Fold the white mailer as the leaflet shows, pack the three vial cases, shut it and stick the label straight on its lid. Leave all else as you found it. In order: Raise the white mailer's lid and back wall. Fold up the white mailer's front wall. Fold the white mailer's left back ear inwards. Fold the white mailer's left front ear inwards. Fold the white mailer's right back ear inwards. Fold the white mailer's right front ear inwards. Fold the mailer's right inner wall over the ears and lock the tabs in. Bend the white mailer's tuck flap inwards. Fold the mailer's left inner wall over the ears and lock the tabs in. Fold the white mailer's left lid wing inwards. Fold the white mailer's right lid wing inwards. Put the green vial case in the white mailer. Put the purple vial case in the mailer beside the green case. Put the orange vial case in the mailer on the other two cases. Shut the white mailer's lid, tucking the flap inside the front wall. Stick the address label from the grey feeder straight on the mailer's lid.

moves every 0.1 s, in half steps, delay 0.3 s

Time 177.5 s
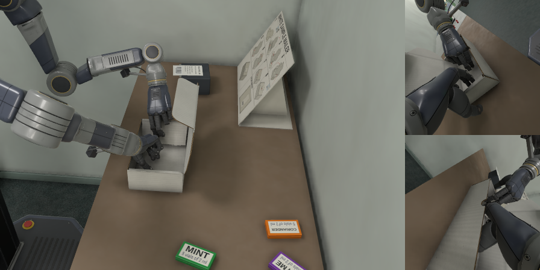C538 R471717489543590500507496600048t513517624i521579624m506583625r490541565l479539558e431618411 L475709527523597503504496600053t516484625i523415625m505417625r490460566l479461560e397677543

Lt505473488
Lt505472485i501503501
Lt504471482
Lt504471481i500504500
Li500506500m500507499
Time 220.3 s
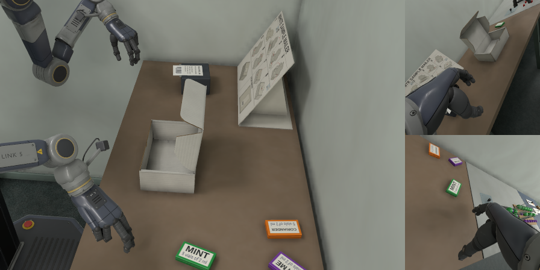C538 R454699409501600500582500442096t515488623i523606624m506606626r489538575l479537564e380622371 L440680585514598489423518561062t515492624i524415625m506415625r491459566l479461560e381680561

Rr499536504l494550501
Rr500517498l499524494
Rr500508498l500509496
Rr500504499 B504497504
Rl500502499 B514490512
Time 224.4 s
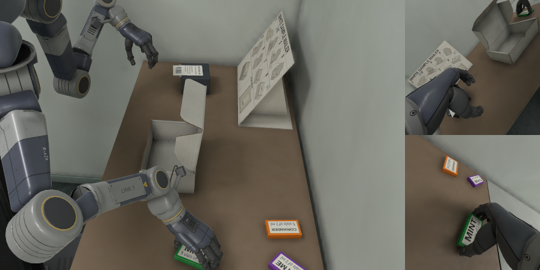C538 R506718410500600500592500461087t516493624i521596625m504596625r487596622l472595607e442633360 L455680580516598493412517543062t515492624i524415625m506415625r491459566l479461560e403680543

Ri499490501m500497500r500498500l500499500
Rr500497501
Rt501514501
R498492500
R498456500
R498418500e503452486
R490404507t499514502r500499500e505440484
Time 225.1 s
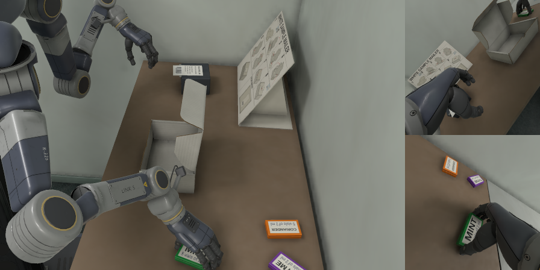C538 R506717410500600500592500461086t515496625i521596625m504598625r487597622l472593607e442633360 L455680580516598493412517543062t515492624i524415625m506415625r491459566l479461560e402680543

R479410517500496500500
R454440535500492500500
R433470550500490502500
R423488559500488502500e511514509
R422496561500488500500e519520515
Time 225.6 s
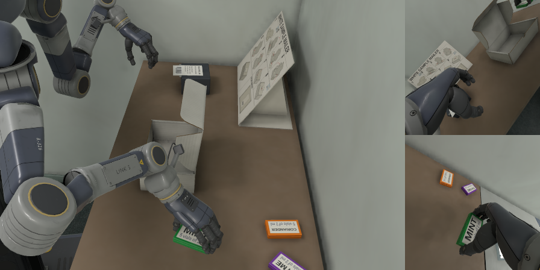C538 R503697413501600500593499462086t515496625i521596625m504598625r487598622l472593607e442622356 L455680580516598493412517543062t515492624i524415625m506415625r491459566l479461560e402680543

R420500563500488500500e523532521
R420500563500486500500e528538526
R422500563500486500500e534544536
R426500563500488502500e539552548
R438500572500488502500e546566567
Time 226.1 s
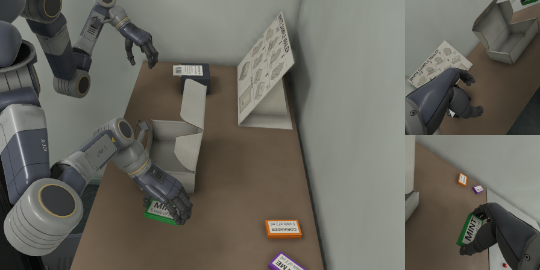C538 R480694431500600500597500475086t515496625i521596625m504598625r487598622l472593607e446629361 L455680580516598493412517543062t515492624i524415625m506415625r491459566l479461560e402680543

R453500583500488500500e549576587
R476500594500490500500e544576600
R494500599500492500500e534568604
R500500598500492500500e526556605
R502500596500492500500e522542603
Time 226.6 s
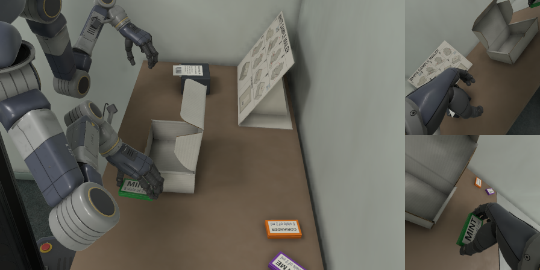C538 R466694449500600500599500485086t515496625i521596625m504598625r487598622l472593607e458647381 L455680580516598493412517543062t515492624i524415625m506415625r491459566l479461560e403680543

R502500598500492500500e518532601
R502500598502492500500e516520599
R502498598502492500500e516510595
R503498590502494500500e513500587
R501498556502496498500
